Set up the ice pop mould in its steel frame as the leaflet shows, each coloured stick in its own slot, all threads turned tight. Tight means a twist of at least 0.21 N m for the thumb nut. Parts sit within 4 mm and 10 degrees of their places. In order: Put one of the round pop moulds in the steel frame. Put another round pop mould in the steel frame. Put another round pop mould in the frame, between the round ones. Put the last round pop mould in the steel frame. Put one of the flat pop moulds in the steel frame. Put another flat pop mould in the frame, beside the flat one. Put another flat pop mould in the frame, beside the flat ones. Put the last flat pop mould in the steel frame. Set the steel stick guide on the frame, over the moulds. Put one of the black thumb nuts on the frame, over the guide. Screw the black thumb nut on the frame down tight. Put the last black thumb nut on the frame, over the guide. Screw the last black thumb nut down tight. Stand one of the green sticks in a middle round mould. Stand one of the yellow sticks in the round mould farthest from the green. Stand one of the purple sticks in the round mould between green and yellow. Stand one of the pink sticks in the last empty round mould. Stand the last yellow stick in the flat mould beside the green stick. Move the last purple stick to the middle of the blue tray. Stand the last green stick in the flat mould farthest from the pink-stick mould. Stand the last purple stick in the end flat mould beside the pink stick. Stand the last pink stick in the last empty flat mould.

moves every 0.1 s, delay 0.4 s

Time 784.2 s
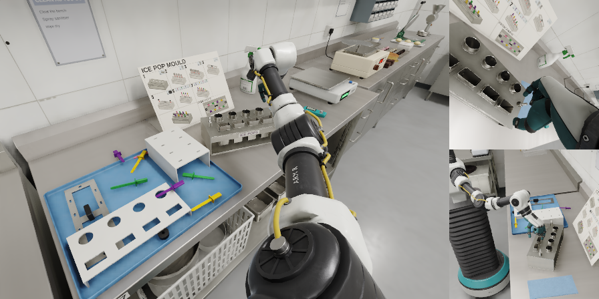C539 R542591444526596502466508594036t515511625i515582625m506543574r490541566l479539559e537567346 E443538

R444505485499496505500
R445505485499496504500
R445504486499496504500
R445504486499496504500
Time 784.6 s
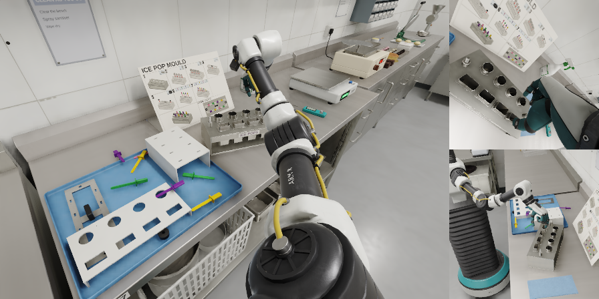C539 R522588440522597502461507592037t515511625i515582625m506543574r490541566l479539559e534573346 E443538

R445504485499496504500
R446504484499496504500
R448503479499497505500
R450502474498497506500
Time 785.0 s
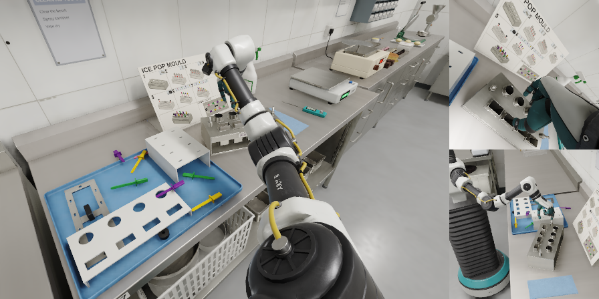C539 R499591435517599502455506589037t515511625i515582625m506543574r490541566l479539559e523579345 E443538

R454501469498497506500
R456500466498497506500
R456500463497497506500
R456499463497497507500
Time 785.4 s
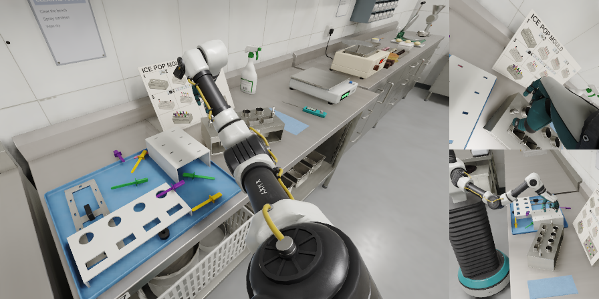C539 R476593427510599501450504587037t515511625i515582625m506543574r490541566l479539559e511585343 E443538

R456499463497497507500
R456499463497497507500
R456500463496497506500
R458499463496497506500
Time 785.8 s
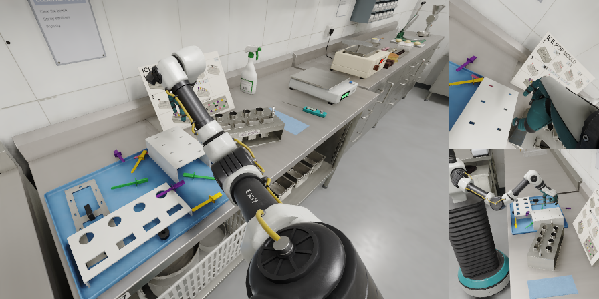C539 R456594414502600498446503584037t515511625i515582625m506543574r490541566l479539559e504591339 E443538

R460497459496497507500
R465494457496498508500
R470492454494498509500
R473491451493498509500
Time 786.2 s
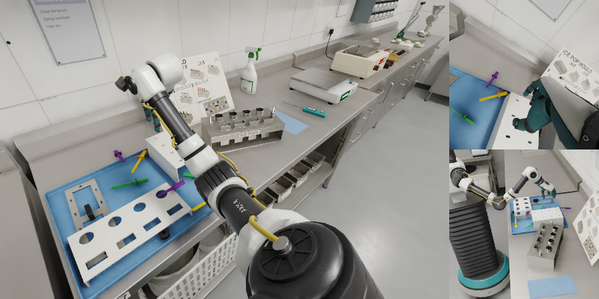C539 R438595399492599493443501582037t515511625i515582625m506543574r490541566l479539559e493597332 E443538

R475490449493499509500
R476489449493499509500
R476489449493499509500
R476491449492498509500
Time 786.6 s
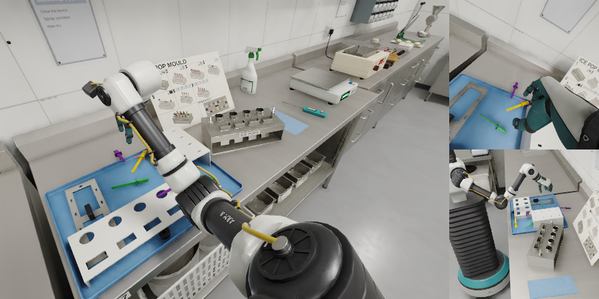C539 R423593381481597486440500580037t515511625i515582625m506543574r490541566l479539559e486602325 E443538

R478503453493498509500
R481518460494499507500
R488536473496499505500
R495548488
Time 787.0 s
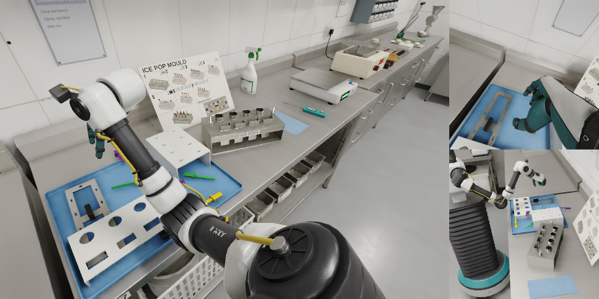C539 R412589359468592476439500579037t515511625i515582625m506543574r490541566l479539559e477607314 E443538

R500555497
R500553499
R500542499
R500530498
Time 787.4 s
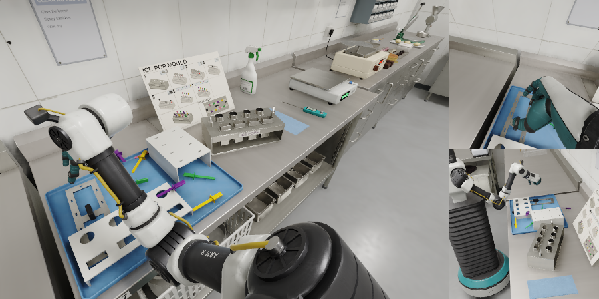C539 R405599346461587469438500578037t515511625i515582625m506543574r490541566l479539559e479618302 E443538

R500514498
hold
R501498499
hold
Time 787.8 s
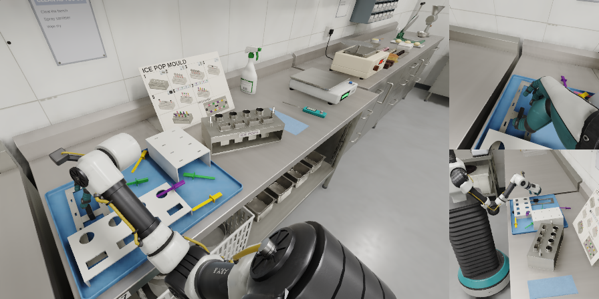C539 R404620346461587469438500578037t515511625i515582625m506543574r490541566l479539559e487625295 E443538

hold
hold
hold
R499506499500501500500
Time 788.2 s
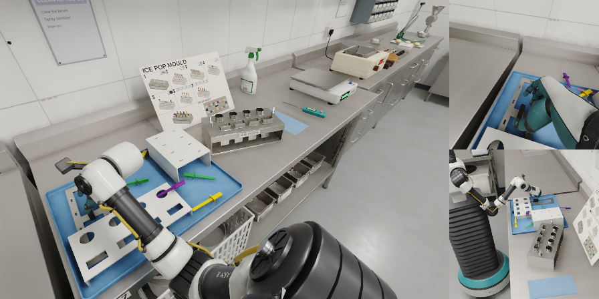C539 R405622346461587469438500578037t515511625i515582625m506543574r490541566l479539559e488625295 E443538

R499513499
R500517499
R500515499
R500515499
R500512498
R500507498
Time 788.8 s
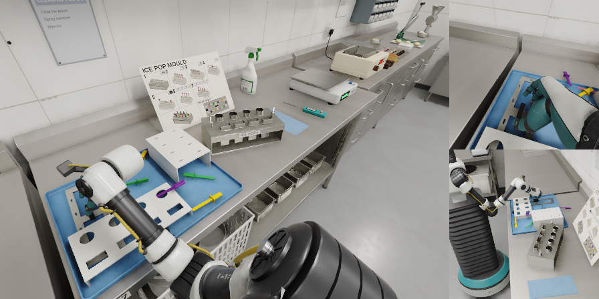C539 R404626346460587469438500579037t515511625i515582625m506543574r490541566l479539559e489626294 E443538

hold
hold
Rt500506500i500495500
hold
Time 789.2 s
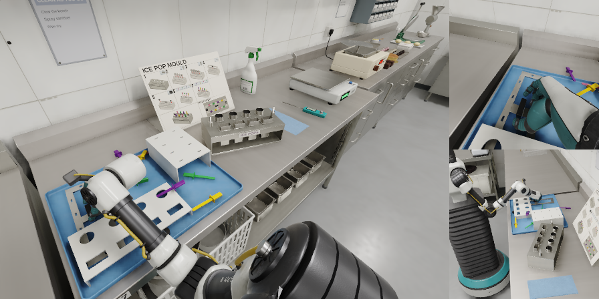C539 R404632346460586469438500579037t515511625i515582625m506543574r490541566l479539559e491628292 E443538

Rt500506500i500495500
Rt500504500i500495500
Rt500499500
Ri500496500
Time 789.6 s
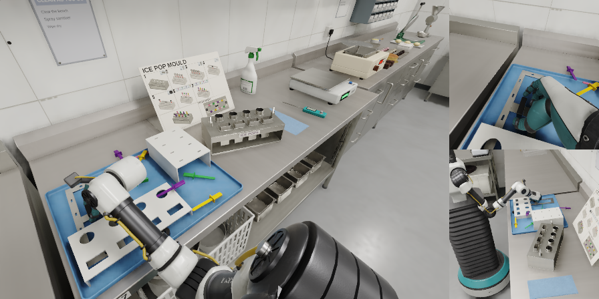C539 R404633346460587469438500579031t515515625i515578625m506543574r490541566l479539559e491628292 E443538

R500498499i500496500
Ri500499500
Rt500506499i500496499m500500499
Rt501512498i501491498m500500497r500500497l501501498
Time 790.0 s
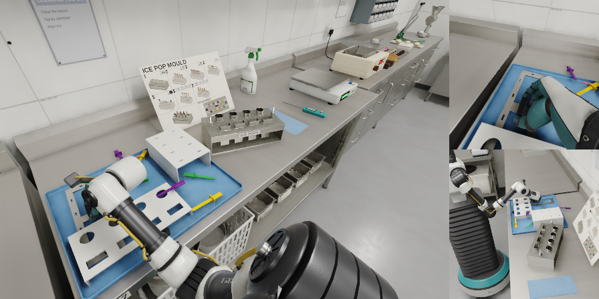C539 R404633346460587469438500579028t515515625i515573625m506543574r490541566l479539559e491628292 E443538

Rt501516497i501487497
Rm500500497r500500497l501500497
Ri502486497m500500497r500500497l500500498
Rt501514498i502486497m500500497l500500498
Rm500500497r500500497l500500498
R500497499m500500497r500500497l501501498
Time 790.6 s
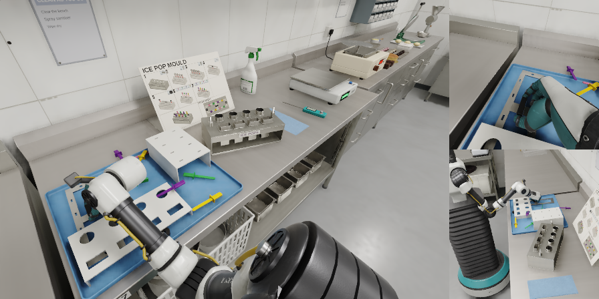C539 R404633346460587469438500579025t515518624i515572625m507543570r490541562l479539556e491628292 E443538

R498492501502500501500
R496487504503500502500m500500497r500501497l500501498
R491487508503500503500
R488491513502500502500
R485494516m500501498r499501499l500501499
R485496517
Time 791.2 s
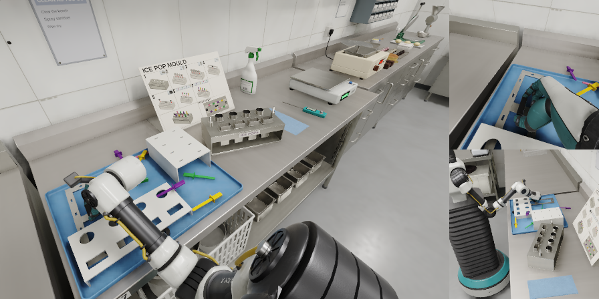C539 R404632346460587471438498579025t515518624i515572625m507543566r490541559l479540554e490627292 E443538

R485497516
R486497516
R485497516
R485497516
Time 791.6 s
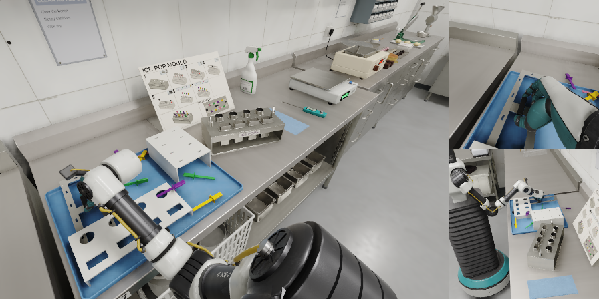C539 R398629352458586472438495579025t515518624i515572625m507544564r490542557l478541552e486623297 E443538

R485496516
R486495516
R490490511
R496484504
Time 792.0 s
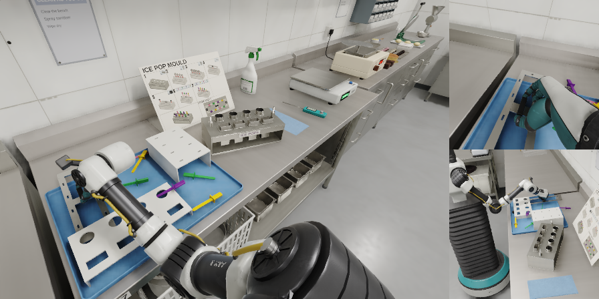C539 R392629360458586472438496579025t515518624i515572625m507544563r490542557l478542552e480618302 E443538

R499474500
R500465499
R501459499
R502458499501501500500
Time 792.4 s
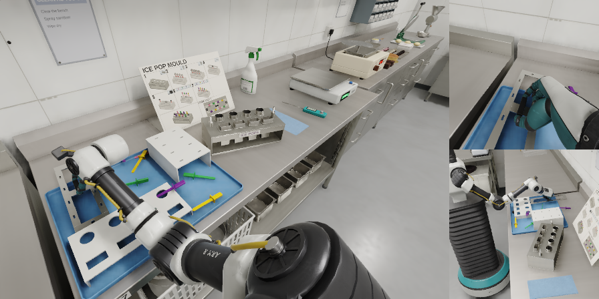C539 R387627366458586472438496579025t514518624i515572625m507544563r490542557l478542552e476612306 E443538

R507458502501503500500
R515459507500506500500
R529463515500511500500
R540468521499515500500
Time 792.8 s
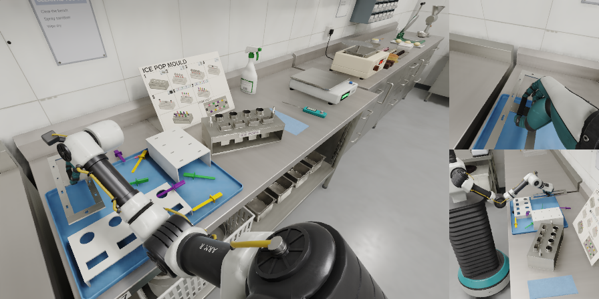C539 R387614366458586473439495579025t514518624i515572625m507544563r490542557l478542552e473608308 E443538

R547473525499518500500
R548478526499519500500
R550485527500520500500
R550491526500520500500t503514498m500501500r500501499l500500499
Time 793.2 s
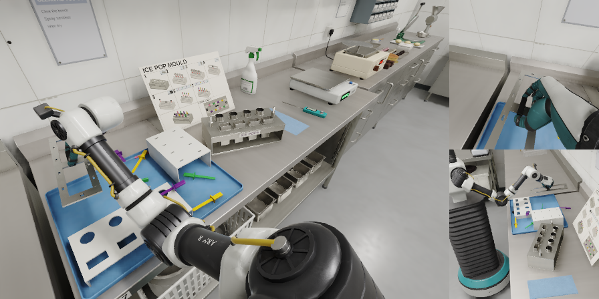C539 R395599371455586478449495586025t514518624i515572625m507544563r490542557l478542552e476606314 E443538

R551496527499521500500
R551497527499521500500
R551497527499521500500
R550497527500520500500
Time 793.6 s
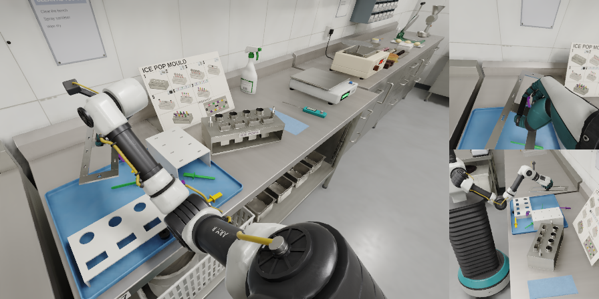C539 R415592383450586491475495597025t514518624i515572625m507544563r490542557l478542552e488607322 E443538

R551497528500521500500
R550497527499520500500
R551497527499521499500
R551498527500521499500
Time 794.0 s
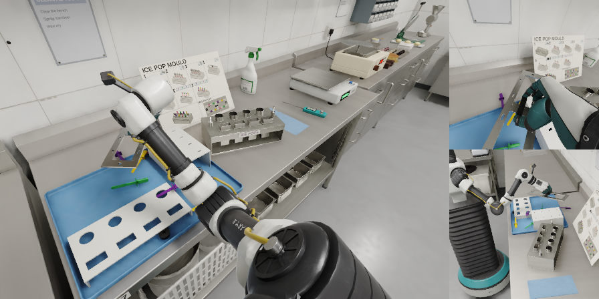C539 R436591395449586505505497600026t516518624i515572625m507545563r490543556l478542551e505607329 E443538

R550497527500521500500
R549497527499520500500
R550497528499521500500
R550497527500521500500
